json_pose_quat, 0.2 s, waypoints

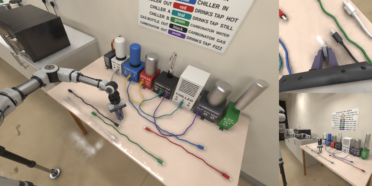R 699 -303 17, -18 -38 -90, -90 45 -1, 18. Base. Camera 372 -656 829, 54 35 -76, 57 -82 3
{"arm": {"position": [0.699, -0.303, 0.017], "rotation": [0.184, 0.513, -0.830, 0.118], "gripper": 0.018}, "base": [0.000, 0.000, 0.000]}

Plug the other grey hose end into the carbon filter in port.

{"arm": {"position": [0.700, -0.302, 0.030], "rotation": [0.183, 0.517, -0.828, 0.119], "gripper": 0.000}}
